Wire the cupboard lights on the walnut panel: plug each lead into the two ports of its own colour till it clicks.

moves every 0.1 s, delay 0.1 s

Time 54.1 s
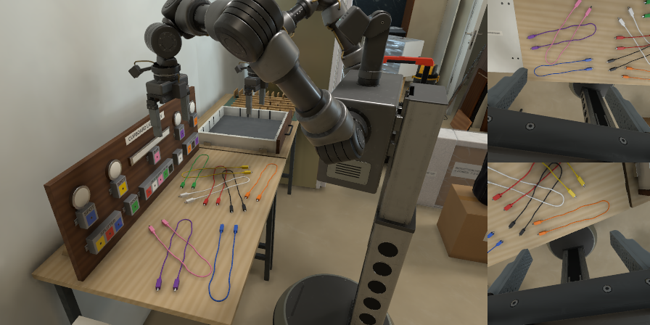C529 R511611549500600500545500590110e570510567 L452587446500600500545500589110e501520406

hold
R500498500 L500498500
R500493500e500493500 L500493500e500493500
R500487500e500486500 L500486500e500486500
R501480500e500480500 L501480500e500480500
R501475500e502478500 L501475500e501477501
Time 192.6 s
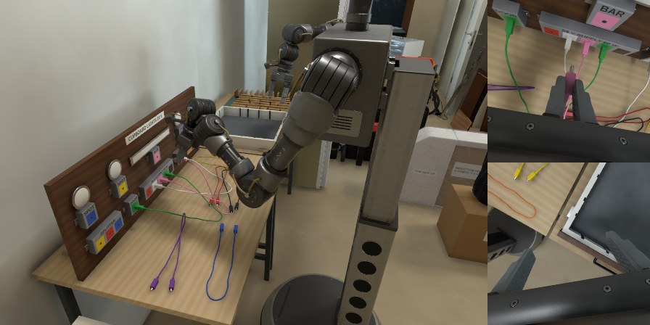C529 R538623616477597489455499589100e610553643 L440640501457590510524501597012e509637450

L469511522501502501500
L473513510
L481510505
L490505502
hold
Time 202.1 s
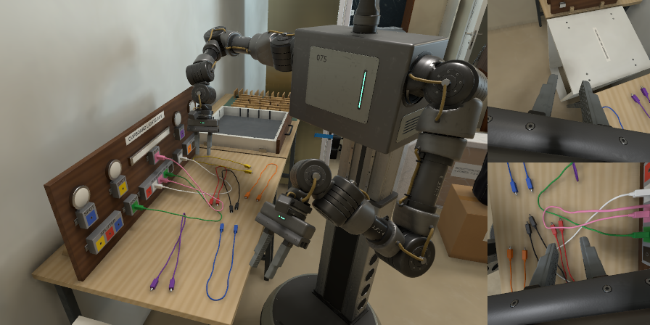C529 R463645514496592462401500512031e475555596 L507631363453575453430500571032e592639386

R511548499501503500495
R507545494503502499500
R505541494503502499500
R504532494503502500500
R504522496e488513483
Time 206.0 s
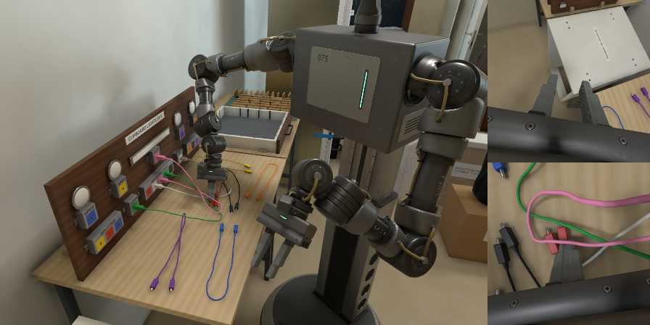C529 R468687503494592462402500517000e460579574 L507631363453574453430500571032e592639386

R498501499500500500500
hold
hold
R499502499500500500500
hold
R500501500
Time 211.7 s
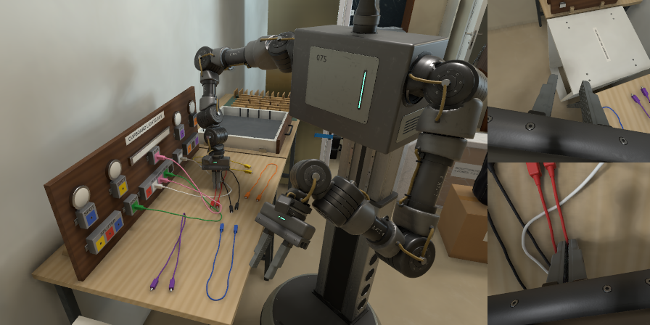C529 R471689527499597476400500507002e466573584 L506631363453575453430500571032e592639386

hold
hold
R500493503
R500485507499501501500
R501478510498502501500
R502476512497504500500
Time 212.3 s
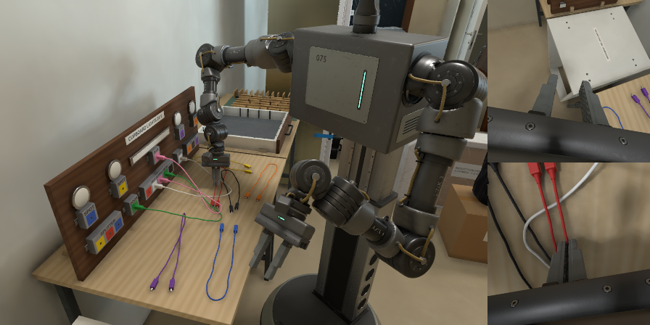C529 R471685528498597475400500508002e467570587 L506631363453575453430500571032e592639386

R503476513496507500500
R504477513495509500500
R505480514495512501500
R506483514494515501500
R507486513494517502500
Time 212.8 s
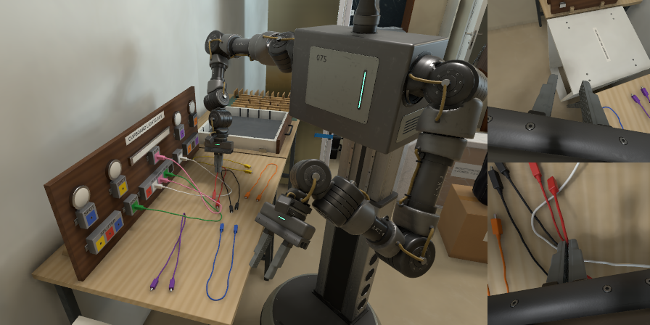C529 R473674535492595469403500523002e476559597 L506631363453575453430500571032e592639386

R507488512494518502500
R506493510496519502500
R505498508498520501500
R506502504499521500500
R506506503500520499500
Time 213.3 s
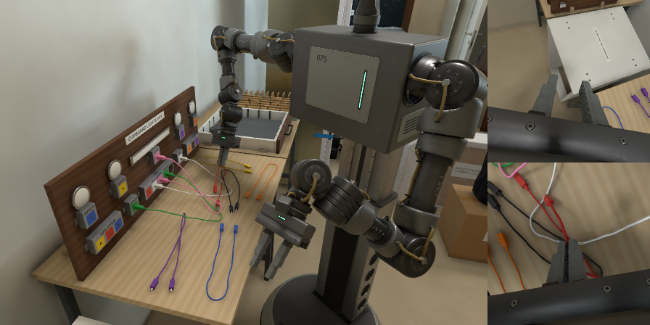C529 R476670540479592467416500554002e481554601 L506631363453575453430500571032e592639386

R506508502501520499500
R506510502502519499500
R504514502503516498500
R504518502503513497500
R502521501503508496500
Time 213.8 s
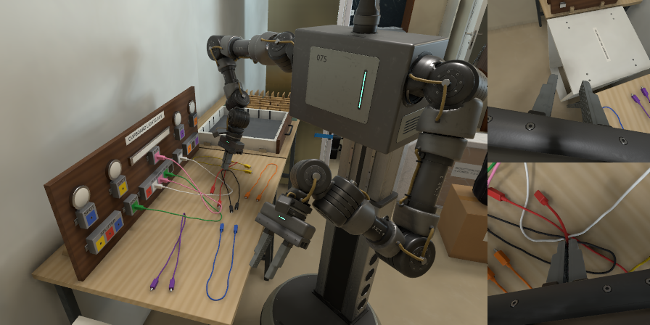C529 R479675541472593478438500578002e477562598 L506631363453575453430500571032e592639386

R502522501504505496500
R501520501504502496500
R501516500503501496517
R501509500
R501503500
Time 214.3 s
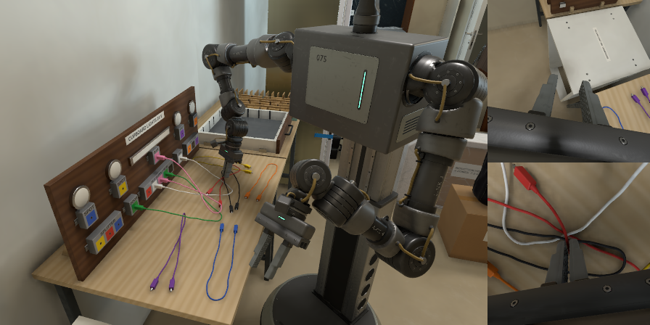C529 R480685542477596484443500582011e473569593 L506631363453575453430500571032e592639386

hold
R500499500
R500491500
R499482499499500501507
R493474495498500503500
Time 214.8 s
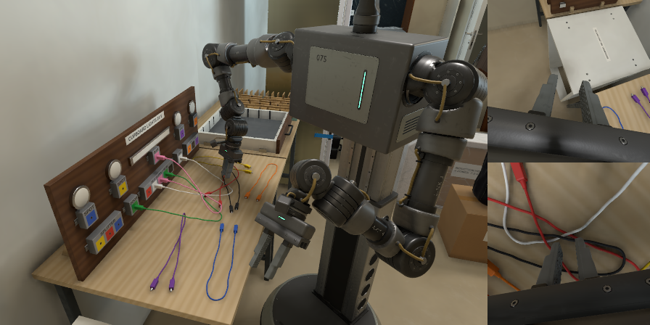C529 R480683542478596485443500582019e473569593 L506631363453575453430500571032e592639386

R487471490496501505512
R486476489496500506500
R488484491497500505500
R492492494498500503500
R496497498
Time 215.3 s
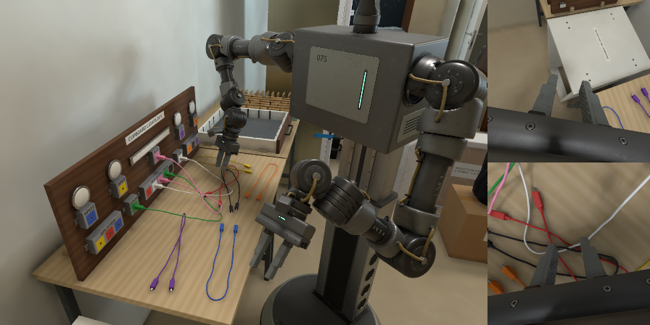C529 R474672538470593480444500583031e476562597 L506631363453575453430500571032e592639386

hold
hold
hold
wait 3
R500501500
hold
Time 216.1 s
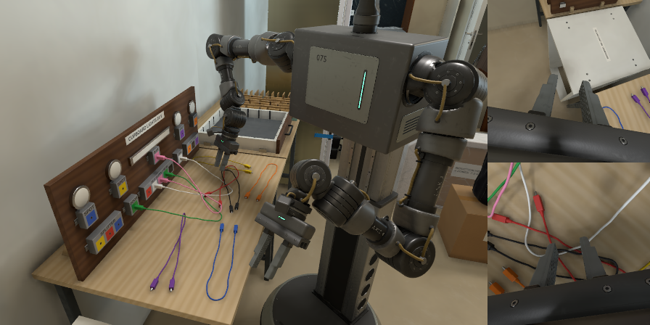C529 R474672538469593479444500583031e477561597 L506631363453575453430500571032e592639386

hold
hold
R500501493499499501500
R499504485498498503500
R498507475497496505500
R496509469496495506500
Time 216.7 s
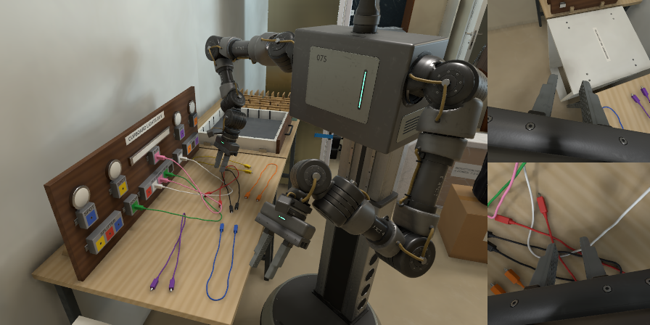C529 R473672535468592478443500582031e475564596 L506631363453575453430500571032e592639386

R497508471496496505500
R497506479497497503500
R499503489498498502500
hold
hold
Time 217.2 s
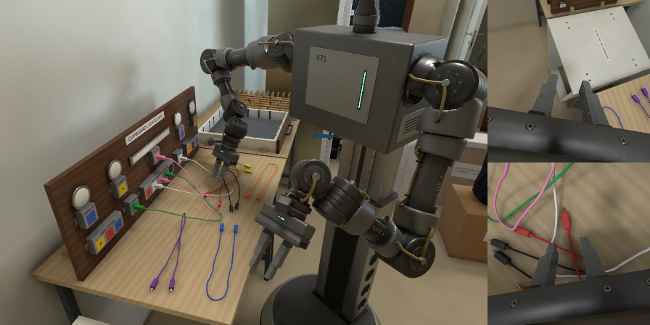C529 R472676523463588471438500578031e471574589 L506631363453575453430500571032e592639386

hold
hold
R494498497500501500500
R488497495
R485503493500501500500
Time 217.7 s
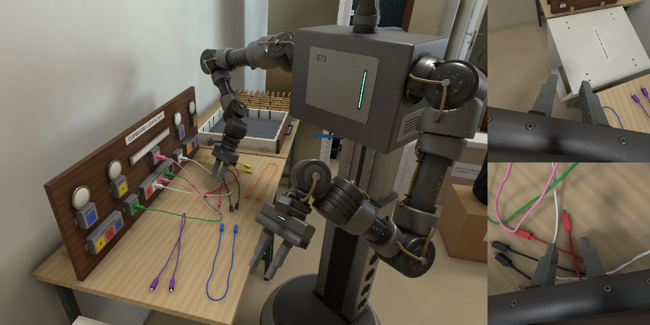C529 R470676522463588471438500578031e471574589 L506631363453575453430500571032e592639386

R486511492
R489517492
R492518493
R494519495
R494519496
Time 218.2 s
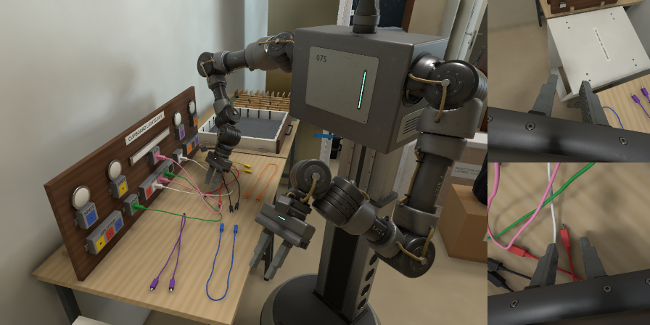C529 R464682519463588471438500579031e468577585 L506631363453575453430500571032e592639386

R495517496
R496514496
R497509497e496505493
Re497501496
hold
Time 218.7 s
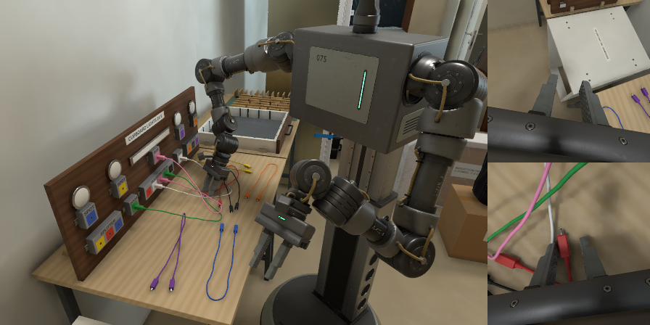C529 R462689517463588471438500579031e466582581 L506631363453575453430500571032e592639386

R501499500500500500468
hold
hold
hold
hold
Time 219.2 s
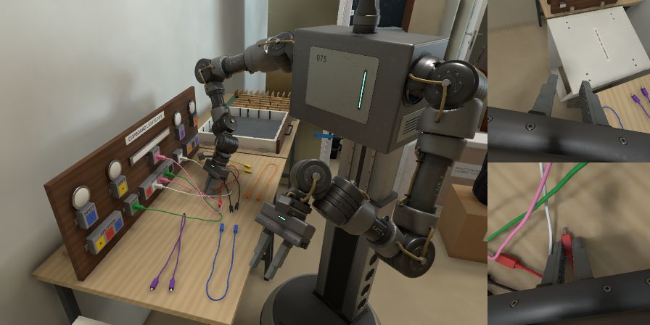C529 R462689517463588471438500579012e466582581 L506631363453575453430500571032e592639386

hold
R503493502
R506484504
R509470505500498500500
R510459505500496499500
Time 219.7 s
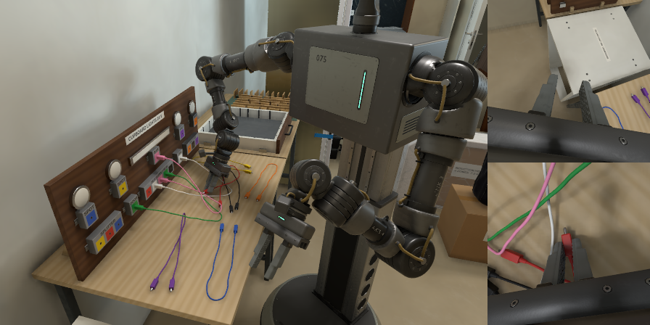C529 R463685518463588471438500579012e467580582 L506631363453575453430500571032e592639386

R509450502501491499500
R505447497501486499500
R502445493502482498500
R499446490502481498500
R494450480502482498500
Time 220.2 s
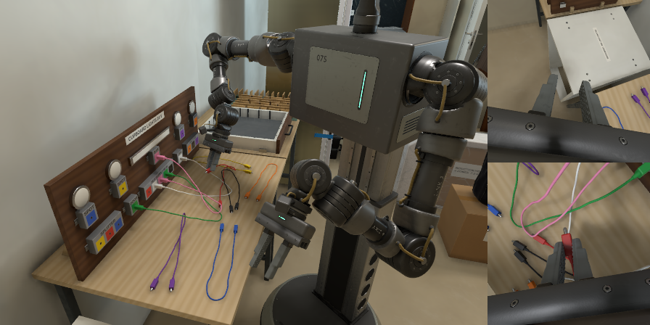C529 R466659517471589465423500563012e473562594 L506631363453575453430500571032e592639386

R490459468502486498500
R483476454
R479494442501500500500e450519441
R477503434501504500500e447521427
R478504434500505501500e456516425
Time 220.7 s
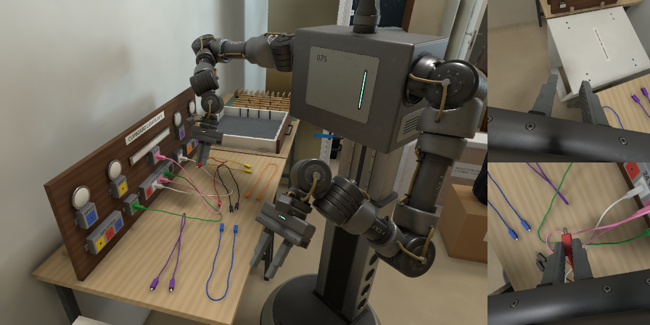C529 R459645496478590463414500551012e463562584 L506631363453575453430500571032e592639386

R481505435500505500500e465513427
R481505437500505501500e473509429
R481505437499505501500
R480505437499505501500
R480505437500505500500
